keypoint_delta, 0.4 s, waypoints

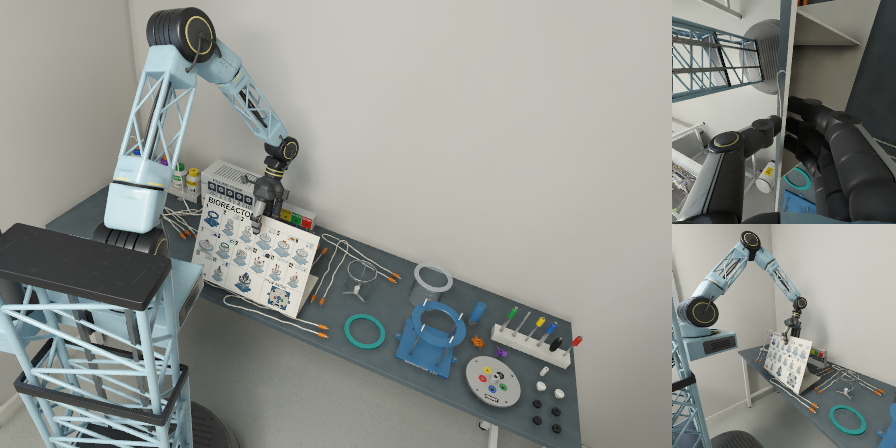R -89 956 1119, -15 91 -38, 32 41 86, 0, tips 0 -13 176, 30 10 178, 0 9 178, -30 8 177. Base. Camera 2015, 11 62 78, 98 -17 0

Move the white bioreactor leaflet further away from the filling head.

R500519499499499498499499498t500512495i500494498m500493497r500494498 B500500500
